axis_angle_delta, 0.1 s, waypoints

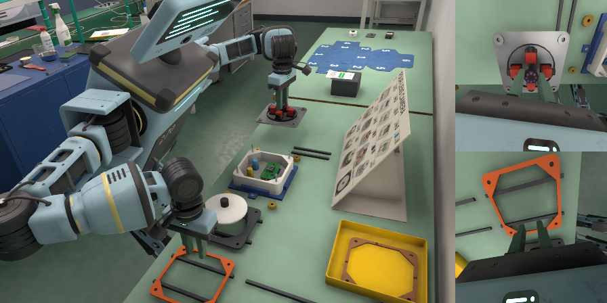R 357 -384 66, 1 1 -100, -100 7 -1, 24. L 399 273 131, 0 0 -100, -31 -95 0, 27. Base. Camera 668 -869 700, -33 77 -55, 93 35 -7

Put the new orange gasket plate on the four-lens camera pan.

right position: -6.5 -2.6 0.2; rotation: -0.36 0.35 0.87 0.4
left position: 0.0 -0.1 0.2; rotation: -0.07 -0.53 0.85 0.6; gripper: 0.0
base: 0.0 0.0 0.0
